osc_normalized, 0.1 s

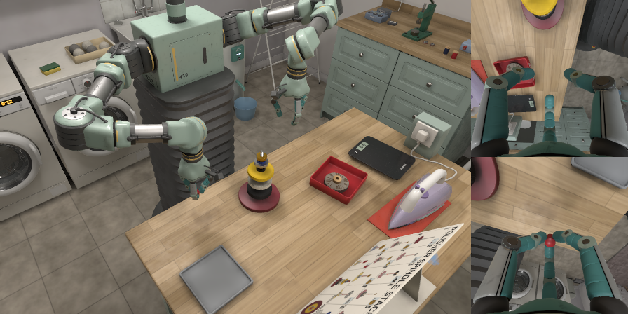R 451 -222 145, 0 0 -100, -17 -99 0, 13, tips 0 -14 146, 13 7 145, -13 7 146. L 459 155 279, 0 -1 -100, -83 -56 0, 56, tips 0 35 147, 31 -18 146, -31 -18 147. Base. Camera 1085 -547 941, -59 44 -68, 60 80 0

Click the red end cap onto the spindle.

[0.024, 0.125, 0.083, 0.000, 0.000, 0.000, 1.00, 0.000, 0.000, 0.000, 0.000, 0.000, 0.000, 0.000, 0.000, 0.000, -0.034, 0.135, 0.024, 0.000, 0.000, 0.000, 0.21, 0.000, 0.000, 0.000, 0.000, 0.000, 0.000, 0.000, 0.000, 0.000, 0.000, 0.000, 0.000]
